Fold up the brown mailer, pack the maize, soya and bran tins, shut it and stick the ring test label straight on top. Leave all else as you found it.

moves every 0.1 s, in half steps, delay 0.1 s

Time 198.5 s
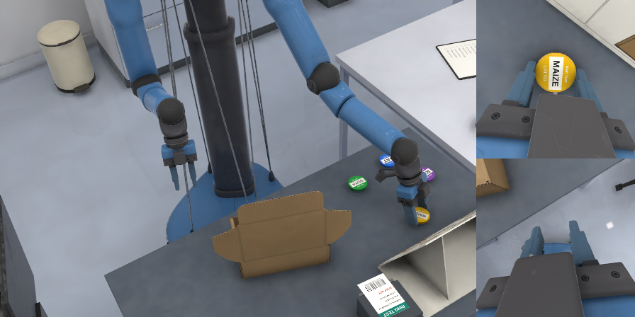C544 R428820552506593464401500484040e394793642 L594852537522596483439500421056e532775607

L500438500
L500452500
hold
hold
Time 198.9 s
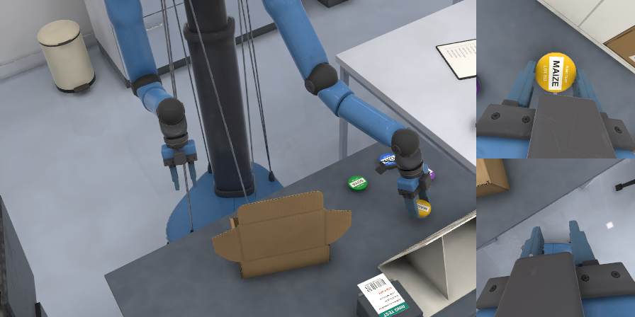C544 R428820552506593464401500484040e394793642 L594843537522596483439500421056e531776608

hold
hold
hold
hold
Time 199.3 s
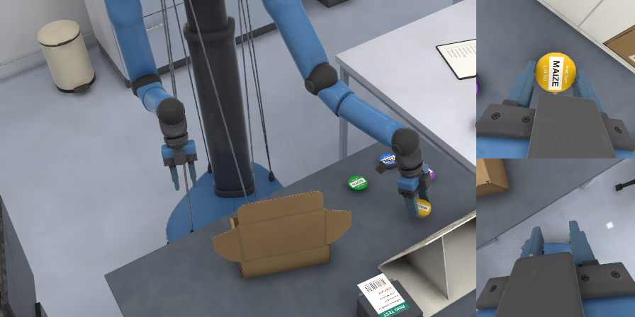C544 R428821552506593464401500484040e394793642 L594843537522596483439500421056e531776608

L500496500
hold
hold
hold
L453488481502512501500
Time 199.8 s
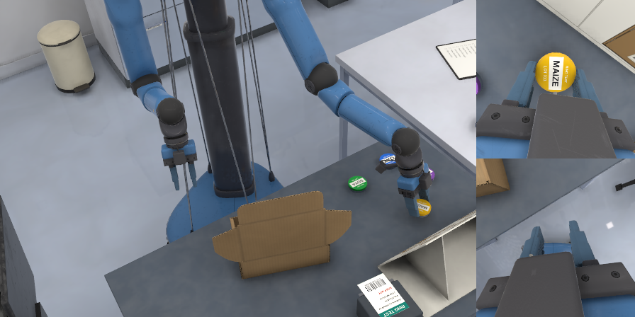C544 R428820552506593464401500484040e394793642 L594843537522596483439500421056e531776608

L405478462503526502500
L389474458504530501500
L389472458503530502500
L388472460503530502500
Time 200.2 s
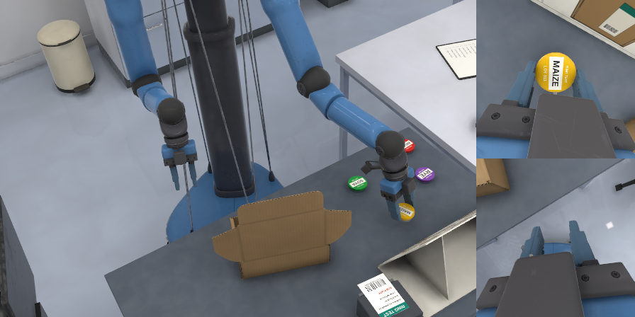C544 R428821552506593464401500484040e394793642 L575838529518597481426501433056e522779608

L389472461502530501500
L390472463502530501500
L389472465501530503500
L386474466499530502500
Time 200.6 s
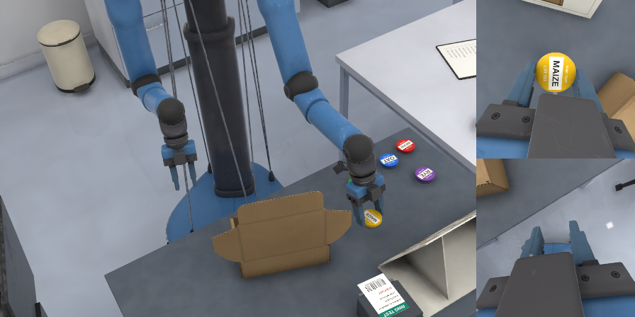C544 R428820552506593464401500484040e394793642 L551832520513597479412502452056e513781606

L387476468498530499500
L386480473498530499500
L385486479499530502500
L383494485499530502500
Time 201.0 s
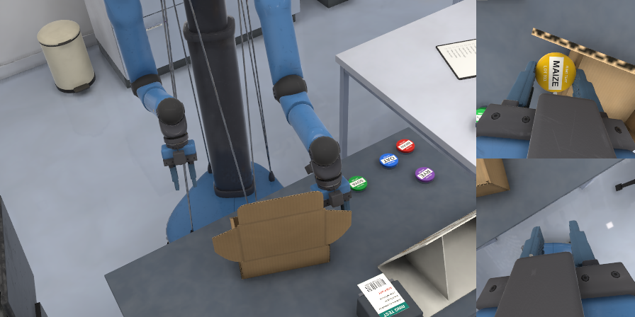C544 R428821552506593464401500484040e394793642 L525827513508597476404502473056e505781605

L381502488499530502500
L381506491496530502500
L389506494496528502500
L432502498497518501500
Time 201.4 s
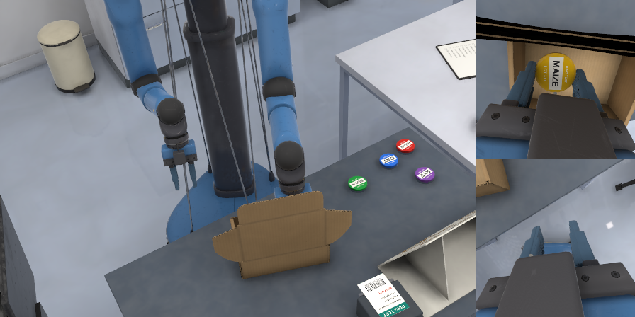C544 R428821552506593464401500484040e394793642 L496828510501596473400501498056e497782605

L477500499
hold
hold
hold
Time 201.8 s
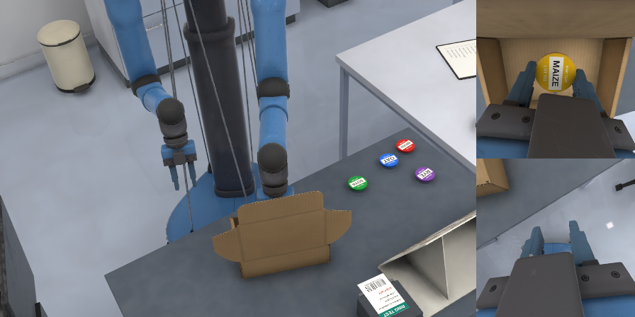C544 R428820552506593464401500484040e394793642 L493828510500596472400500501056e496782605

hold
L499538504500498500500
L501578506500496500500
L502590504
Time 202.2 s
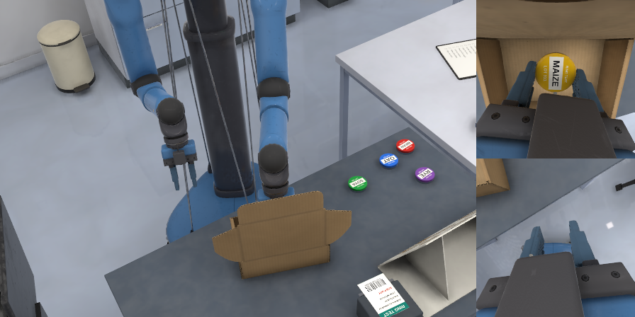C544 R428820552506593464401500484040e394793642 L493834510500596473400500500056e496782606

L502580501
L500560500
L500536500499500502510
L499514502
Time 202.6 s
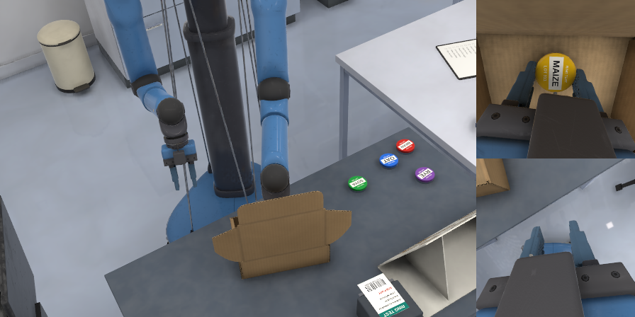C544 R428821552506593464401500484040e394793642 L494850510500596473400500499056e496782606

hold
hold
L500500500
hold
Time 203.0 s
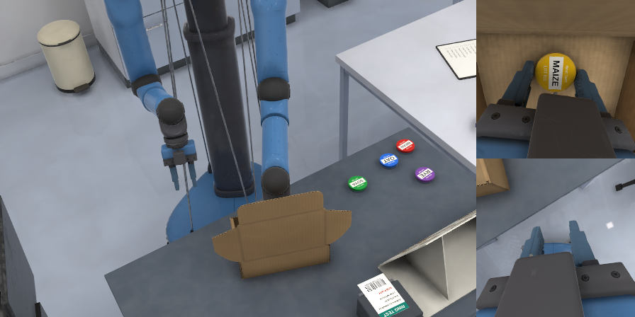C544 R428820552506593464401500484040e394793642 L493851511500596472400500499066e496782606

hold
hold
L500454500
L502408501
L504392505500498500500
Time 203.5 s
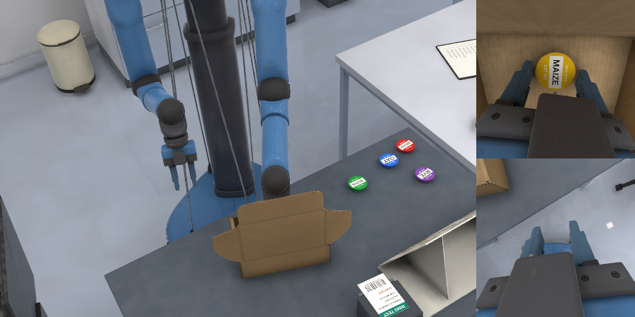C544 R428821551506593464401500484040e394793642 L494841510500596472400500499066e496783607

L512400515502490501503
L542440542505468503500
L574484573508446506506
L590504588509436508500
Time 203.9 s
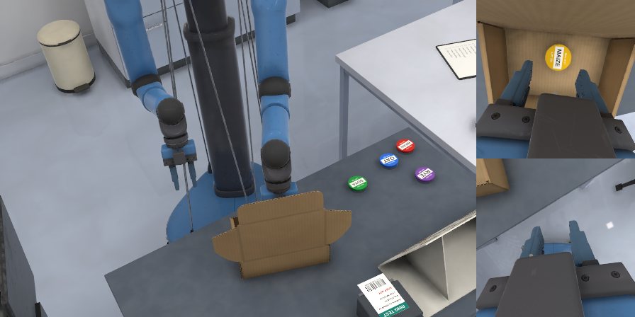C544 R428821552506593464401500484040e394793642 L500828517503597474402498483066e498785613

L594508593507434507509
L593510595506432506500
L590510593505432503503
L590510593504434501500
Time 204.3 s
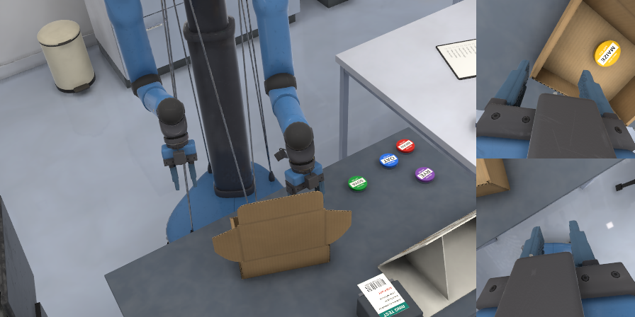C544 R428820552506593464401500484040e394793642 L520830537508598481422495437078e502790627

L591510591504434501500
L593512592506432502500
L593514592506434502500
L593514592506434502500
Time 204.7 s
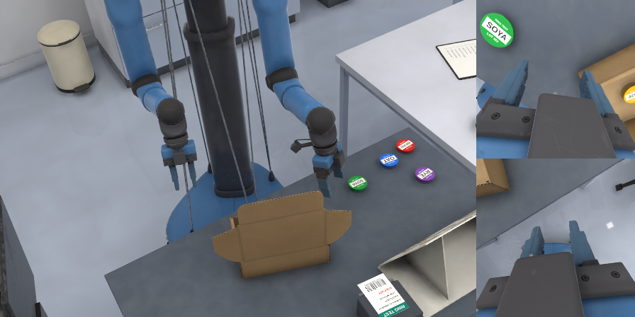C544 R428820552506593464401500484040e394793642 L539832557514599491462496408078e503792637

L585512585508438503500
L552506551506462502500
L518502519503486499500
hold
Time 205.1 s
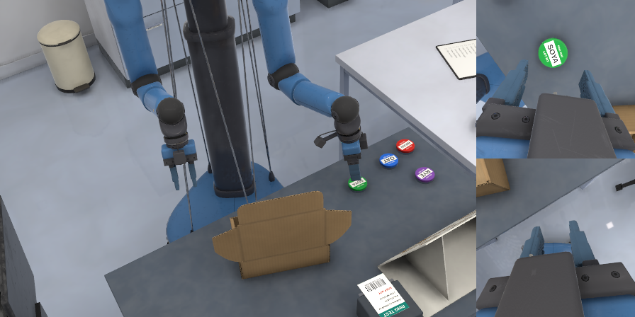C544 R428820552506593464401500484040e394793642 L553834572514599499496500400078e504792639

hold
L501534503
L504564505
L506566506
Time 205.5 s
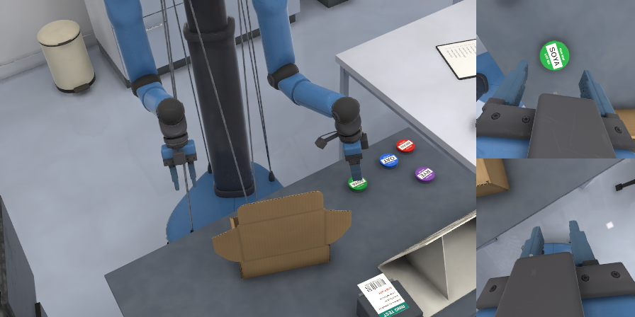C544 R428821552506593464401500484040e394793642 L553839572514599500497500400078e503793640

L506552502
L504544501
L504538501
L503524499
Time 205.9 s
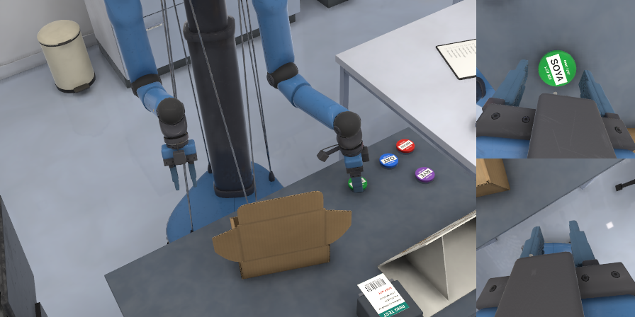C544 R428820552506593464401500484040e394793642 L554851573514599500497500400078e503793640

hold
hold
L500498500500500500470
hold
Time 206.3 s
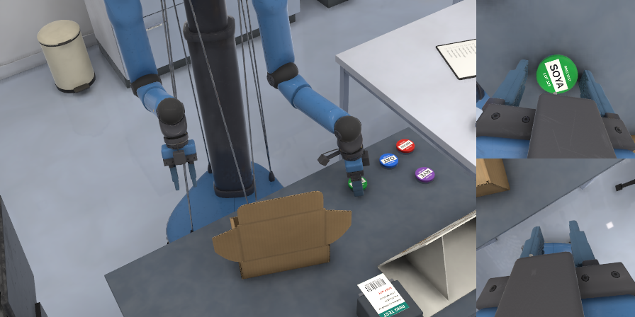C544 R428820552506593464401500484040e394793642 L555853573514599500497500400078e503793640

hold
hold
hold
hold
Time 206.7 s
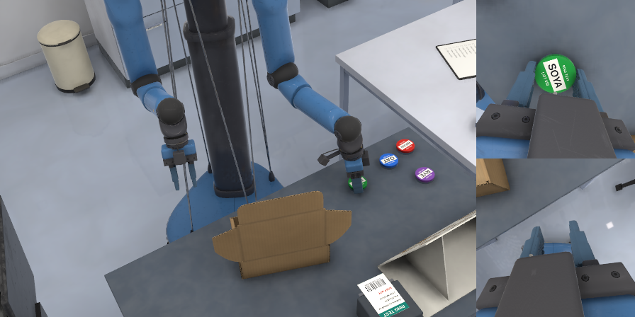C544 R428820552506593464401500484040e394793642 L555853573514599500497500400056e503793640

L500494500
L500464500
L499438502500500500490
L499454502
hold
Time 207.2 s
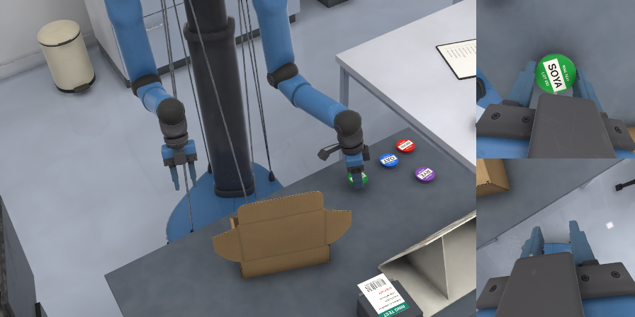C544 R428820552506593464401500484040e394793642 L555844573514599499497500400056e503793640

hold
hold
hold
L500498500
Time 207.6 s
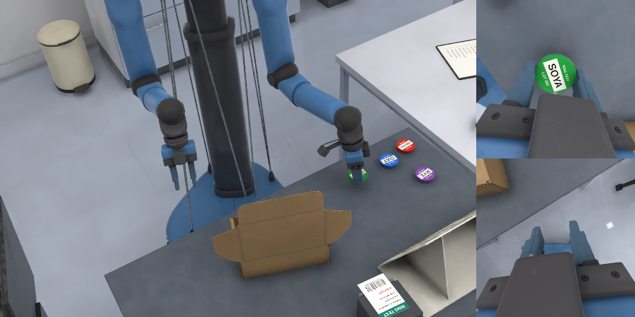C544 R428821552506593464401500484040e394793642 L555844573514599500497500400056e504793640

hold
hold
hold
L474486464499526502500
L447472427499550502500
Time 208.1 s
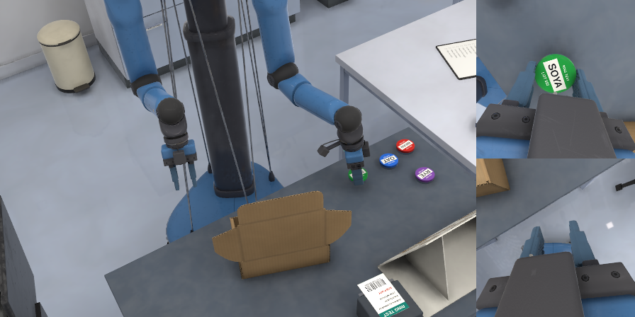C544 R428820552506593464401500484040e394793642 L554843572514599499495500400056e504792639

L439464414500558500500
L438464416500560500500
L436462419497560501500
L434460423497558501500
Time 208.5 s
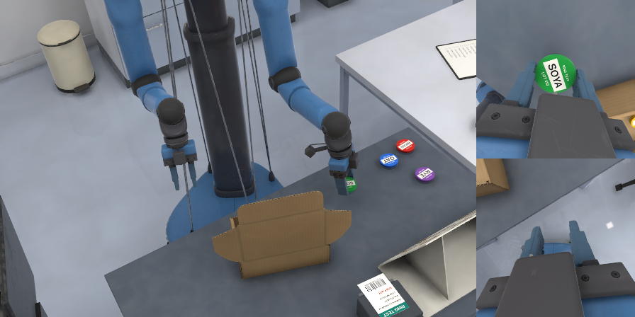C544 R428821551506593464401500484040e394793642 L541836553512599493452500413056e505791629

L430462425497558501500
L426468427499558502500
L420480433500556500500
L413492436503554499500
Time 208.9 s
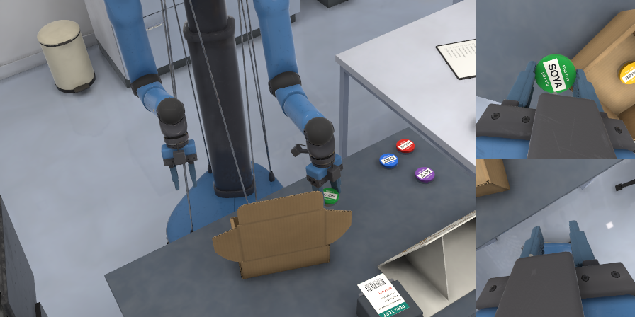C544 R428820552506593464401500484040e394793642 L525828536508599487418499442056e504788619

L409500442501554498500
L413504450500550500500
L447502472499530502500
L483500493
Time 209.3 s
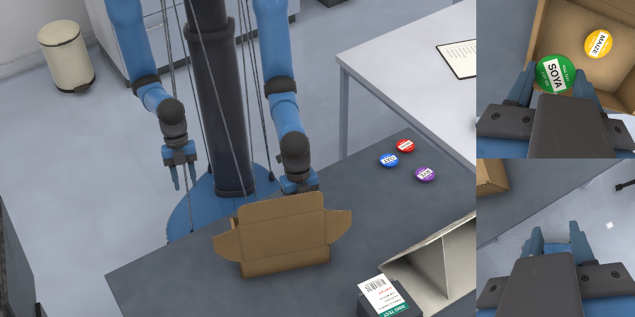C544 R428821551506593464401500484040e394793642 L507829524504599487403501477056e500784610

hold
hold
hold
hold
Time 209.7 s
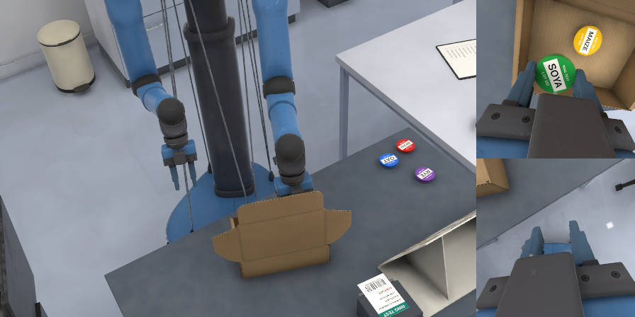C544 R428820552506593464401500484040e394793642 L506829524503599486402500478056e500785611

L501538498
L502578497
L503590499500502500500
L502582501
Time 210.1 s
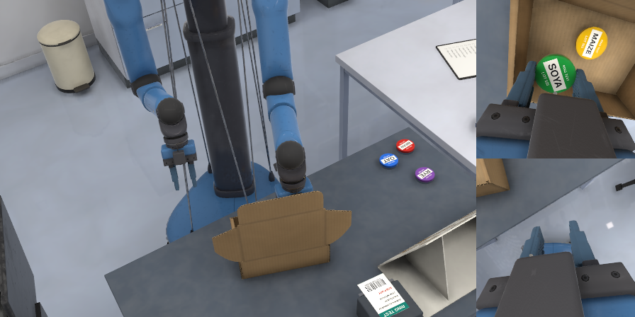C544 R428820552506593464401500484040e394793642 L506840524503599487402500478056e500785611

L500562500498500499500
L500536500498500499510
L499516502
hold
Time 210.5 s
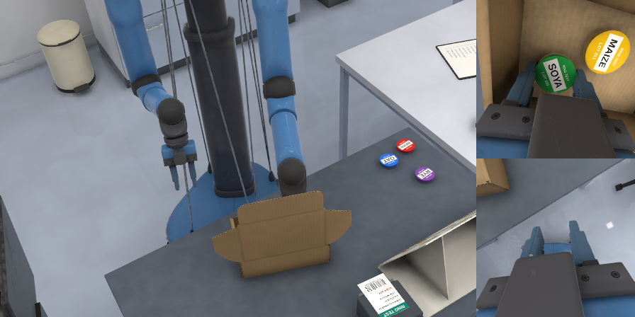C544 R428821552506593464401500484040e394793642 L506851524503599486402500479056e500785611

hold
L500498500
hold
hold
hold
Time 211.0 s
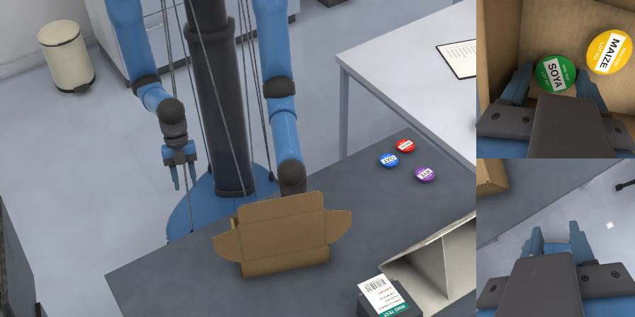C544 R428821552506593464401500484040e394793642 L506852524503599486402500479066e500785611

L500456500
L500414500
L502400501500498500500
L509406508500494500503
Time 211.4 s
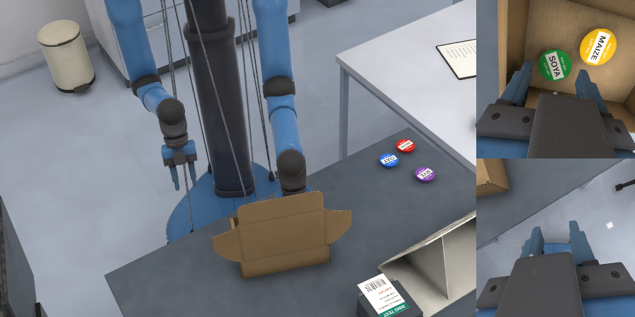C544 R428821552506593464401500484040e394793642 L506837524503599486402500478066e500785612

L538438533501478498500
L572474557501460496504
L589496573499450494500
L593502578499446494503
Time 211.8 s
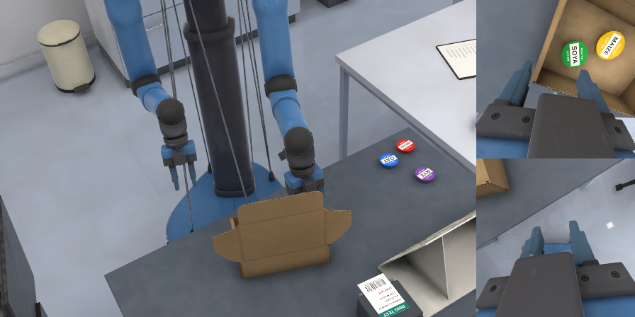C544 R428821551506593464401500484040e394793642 L519829535509599487411502454070e502788620

L591506579497446493500
L591506579498446492500
L591506579499444490500
L590506578498444489504
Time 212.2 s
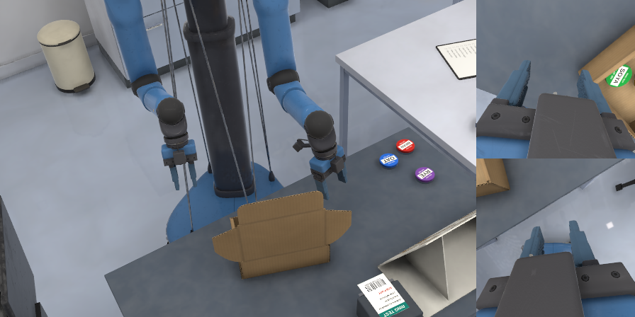C544 R428820552506593464401500484040e394793642 L539830552519598491438505422071e504791631

L589508583499444487500
L589506583499444487500
L589506583499446487500
L588506584497446486503
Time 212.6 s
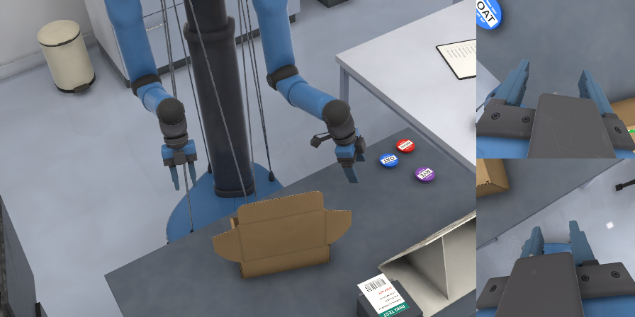C544 R428820552506593464401500484040e394793642 L558831570530596500476507403075e503792639

L587508586496446488500
L588508584498446489500
L585508585498446489500
L585506585495448489500
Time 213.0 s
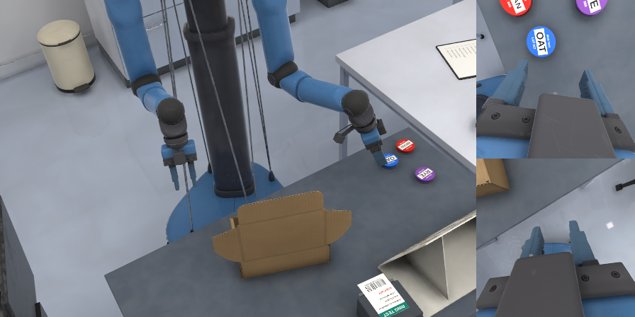C544 R428820552506593464401500484040e394793642 L577833589535593511517505402078e504793642

L585506585495450489500
L578506578497454491500
L549504549497472493500
hold
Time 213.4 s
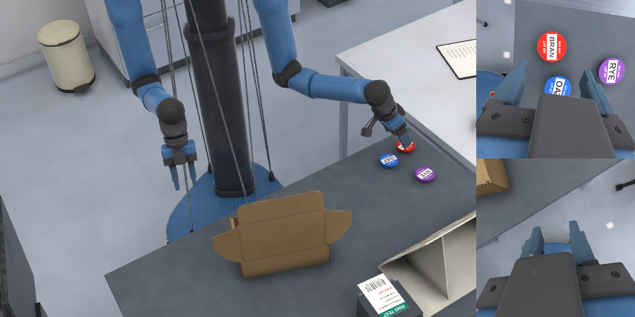C544 R428820552506593464401500484040e394793642 L592835605536592519547500412078e508792642

L502498501
L500498500
L502504501
L509530511
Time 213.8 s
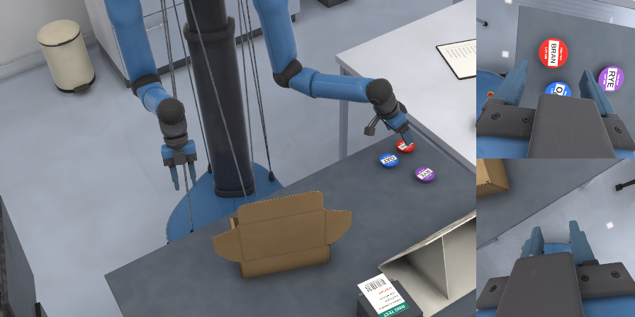C544 R428821552506593464401500484040e394793642 L592835605536591519547500412078e508792642

L517556518
L517560518
L517548514
L515540510
